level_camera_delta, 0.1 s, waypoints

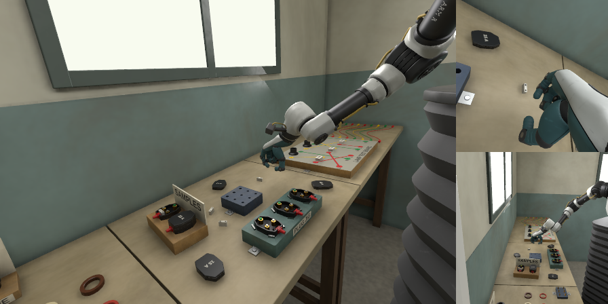R 132 311 733, -4 100 -5, -52 2 86, 19, tips 17 23 107, 17 71 108, 6 43 74, -10 40 66, -21 39 59. Base. Camera 375, -3 30 95, 100 9 0

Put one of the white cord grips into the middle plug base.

R500500500500501499501t501500500i501500501m500500499r500500500l500499499 B473481519
